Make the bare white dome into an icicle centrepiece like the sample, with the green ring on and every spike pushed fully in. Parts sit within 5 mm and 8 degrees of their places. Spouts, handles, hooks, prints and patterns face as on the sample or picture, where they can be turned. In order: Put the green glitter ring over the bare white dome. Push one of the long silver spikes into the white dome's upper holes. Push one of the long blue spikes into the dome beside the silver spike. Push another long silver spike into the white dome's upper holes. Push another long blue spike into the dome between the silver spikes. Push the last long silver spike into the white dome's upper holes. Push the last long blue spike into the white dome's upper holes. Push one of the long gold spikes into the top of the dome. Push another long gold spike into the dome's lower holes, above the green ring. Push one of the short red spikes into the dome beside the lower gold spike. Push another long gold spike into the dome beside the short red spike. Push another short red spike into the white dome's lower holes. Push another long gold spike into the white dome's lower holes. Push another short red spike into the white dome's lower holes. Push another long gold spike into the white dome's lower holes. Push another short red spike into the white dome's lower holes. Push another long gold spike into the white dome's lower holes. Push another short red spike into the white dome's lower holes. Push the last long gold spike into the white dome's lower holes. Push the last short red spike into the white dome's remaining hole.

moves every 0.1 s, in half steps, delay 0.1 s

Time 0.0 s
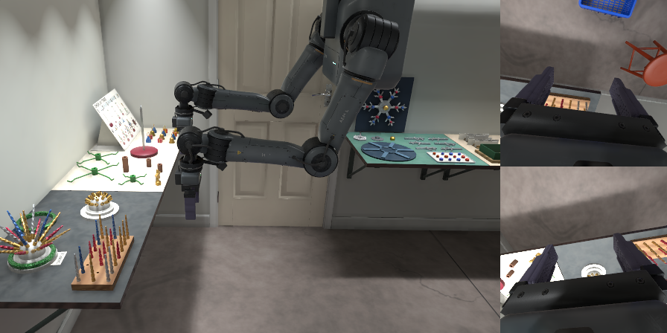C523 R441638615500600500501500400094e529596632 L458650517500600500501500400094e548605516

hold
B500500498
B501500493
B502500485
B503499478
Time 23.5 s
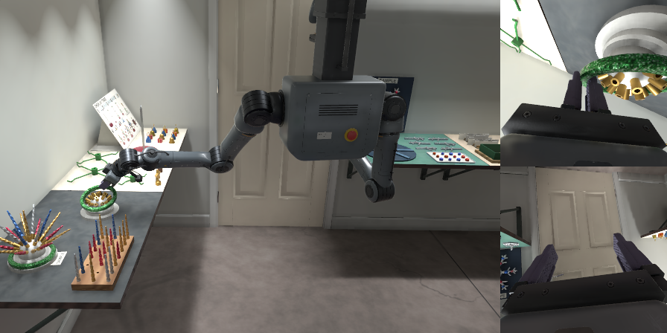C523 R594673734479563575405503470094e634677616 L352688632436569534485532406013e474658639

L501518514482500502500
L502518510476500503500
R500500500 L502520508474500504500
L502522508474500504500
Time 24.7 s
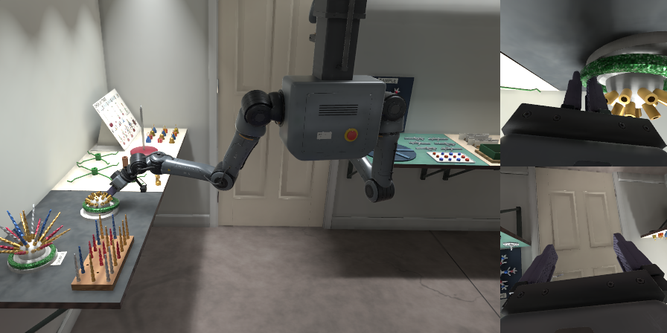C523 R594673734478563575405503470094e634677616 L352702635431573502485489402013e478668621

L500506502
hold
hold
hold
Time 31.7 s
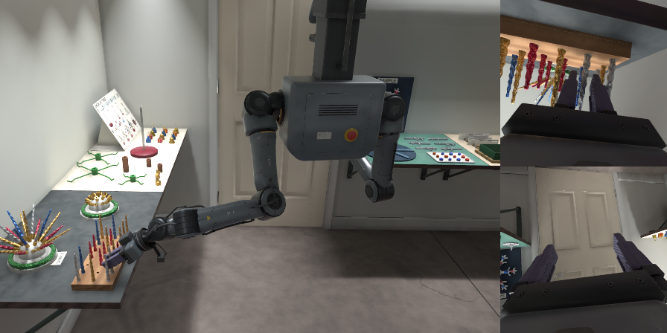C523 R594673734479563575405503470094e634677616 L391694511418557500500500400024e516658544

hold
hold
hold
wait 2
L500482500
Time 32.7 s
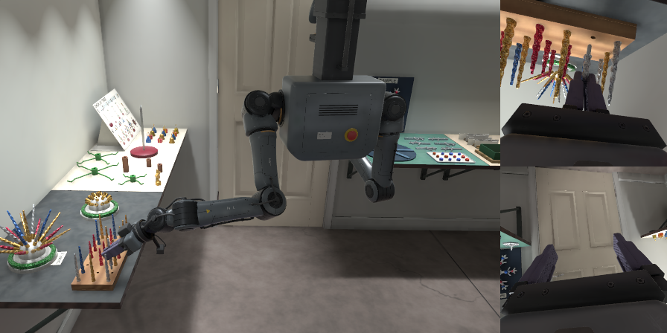C523 R594673734479563575405503470094e634677616 L390683513419559501499502400009e515654540

L453436554505508495500
L442450570505506495500
L435462578503506497500
L434472582502506500500e436504508
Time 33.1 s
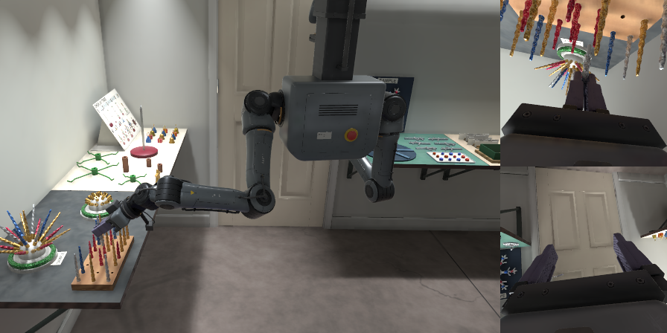C523 R594673734479563575405503470094e634677616 L378672527421561507494505400009e503651536

L435480586502506500500
L438490588502504498500
L438496588502504498500
L440500589503504497500
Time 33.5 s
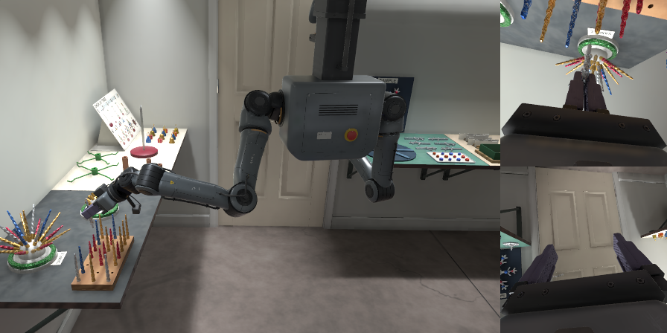C523 R594673734479563575405503470094e634677616 L365669546422562511491506401009e489652540

L442504591503504497500
L445508592505504495500
L447512594507504494500
L450514595508504492500
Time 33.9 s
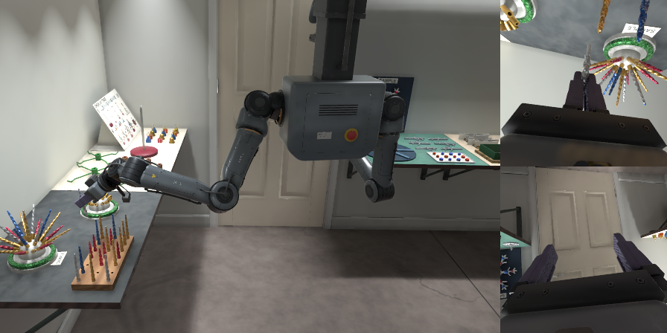C523 R594673734479563575405503470094e634677616 L352671567425564516488510401009e475652546

L451514595508506490500
L452514597511506487500
L454514598513506485500
L460512597516508482500
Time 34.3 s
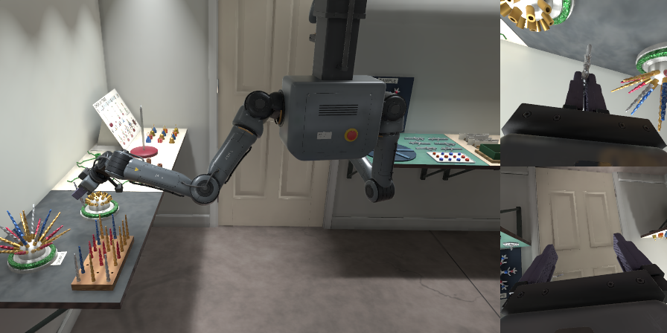C523 R594673734479563575405503470094e634677616 L342674588432569524486520403009e459649556

L467508589518508482500
L476504575518508480500
L484502559516508482500
L492504539513508487500
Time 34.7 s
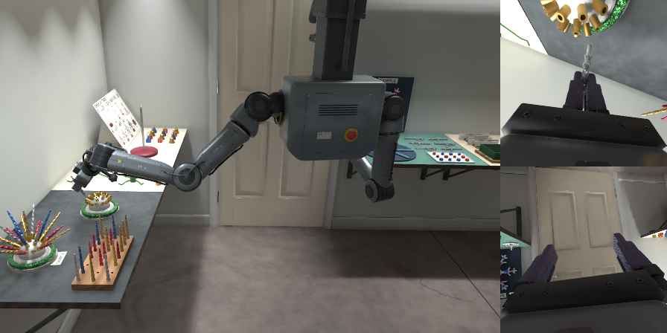C523 R594673734479563575405503470094e634677616 L337675604443574536484533407009e449644564

L500508520510506490500
L504506507
hold
hold
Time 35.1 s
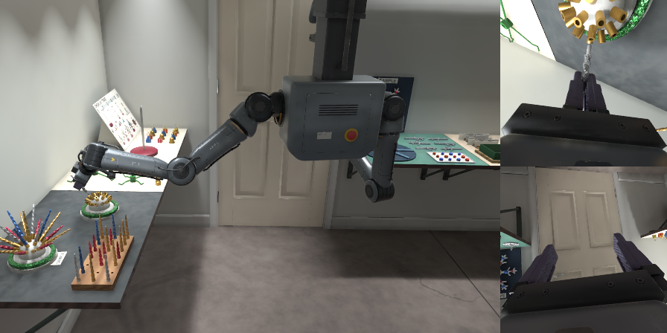C523 R594673734479563575405503470094e634677616 L337676608449575542483539410009e443641568

hold
L502506500
L504510499
L505512503
L505512505
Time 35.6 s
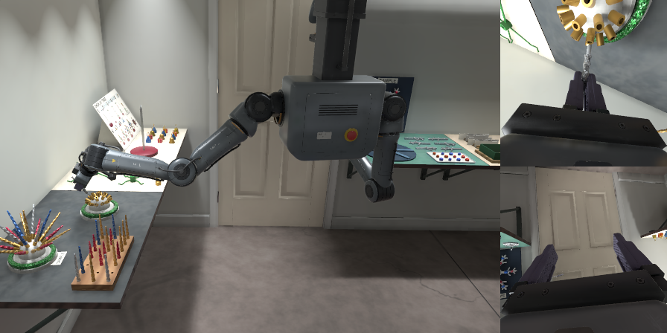C523 R594673734479563575405503470094e634677616 L337678608449575542483539409009e444642568

L505512505
L507514503
L511516502498502498500
L510516500
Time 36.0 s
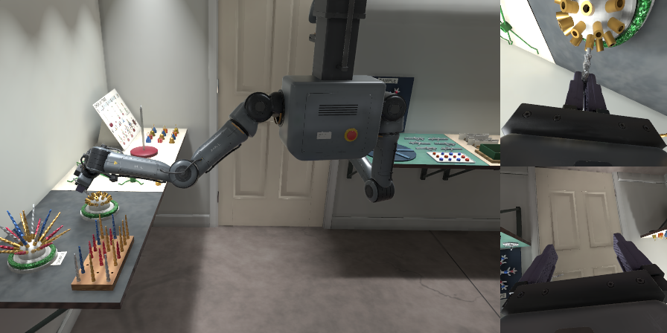C523 R594673734478563575405503470094e634677616 L338680609449575542483539410009e446643568

L510514500
L508512498
hold
hold
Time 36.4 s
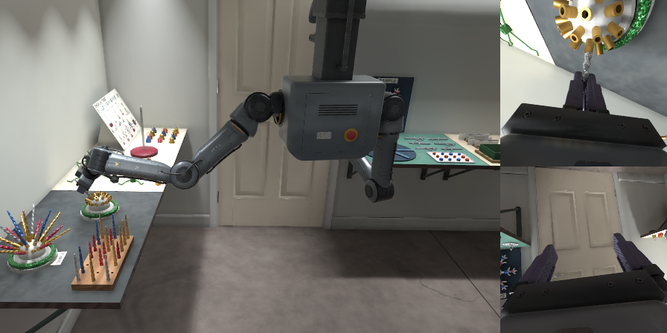C523 R594673734478563575405503470094e634677616 L339681609449575542482539410009e446644568

L506512501
L507514505500500498500
L509518502
L513518501498500498500
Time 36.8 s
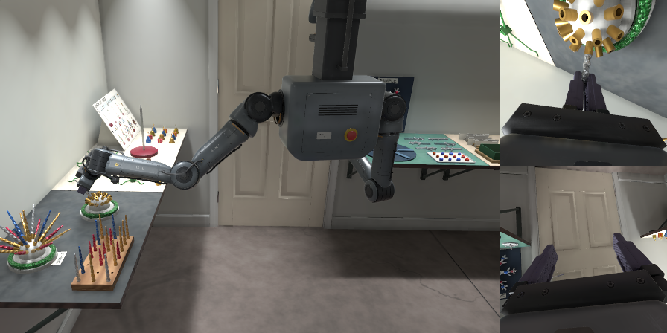C523 R594673734478563575405503470094e634677616 L339682610449575542483539410009e447645568

L512518499
hold
hold
L506512499500502498514
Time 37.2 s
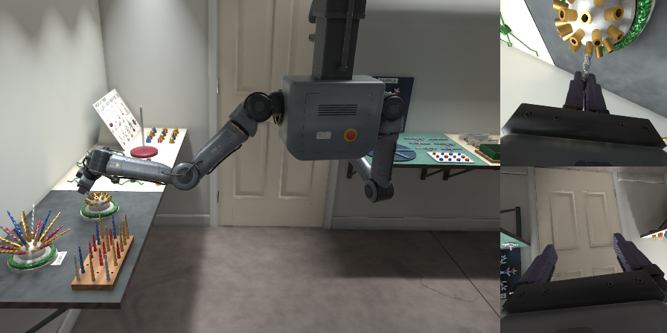C523 R593673734478563575405503470094e634677616 L339682610448575542483539409009e447645568

L502504500500500498500
L500504500
L500502500500500500500
hold
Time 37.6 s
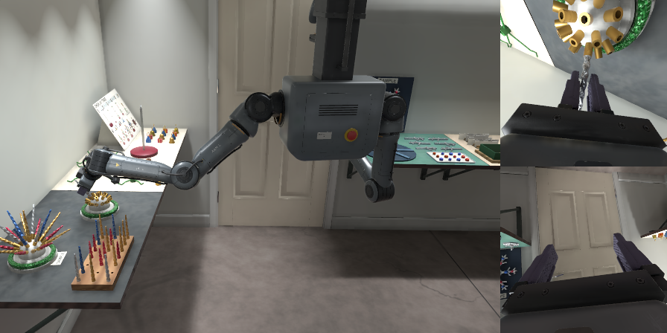C523 R594673734479563575405503470094e634677616 L339682610449575542483539410023e447645568

hold
hold
hold
L510490492
L521474483
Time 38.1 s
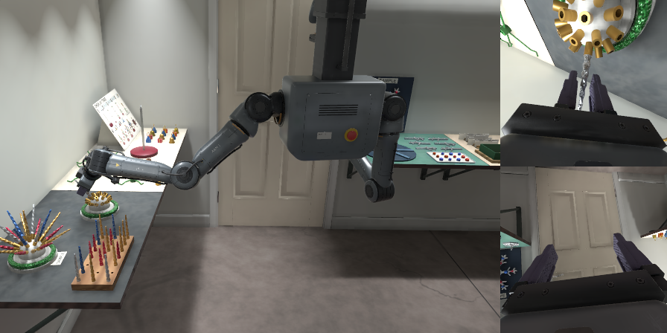C523 R594673734479563575405503470094e634677616 L339682610449575542483539410023e447645567

L533462466498498500500
L542454448494494501500
L545458426489490505500e538500440
L542466411487488507500e549492426
